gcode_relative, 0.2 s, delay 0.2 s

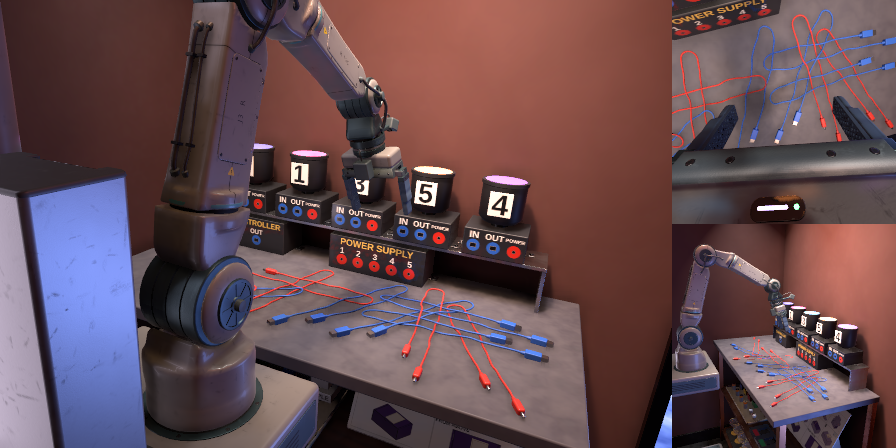R 524 -84 245, 25 -19 -95, -18 -97 14, 110. Base. Camera -385 -375 502, 88 37 -30, 41 -91 6

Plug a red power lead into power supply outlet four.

G91 G1 X-3.7 Y7.5 Z-20.2 A1.2 B-5.6 C0.2 S110.0
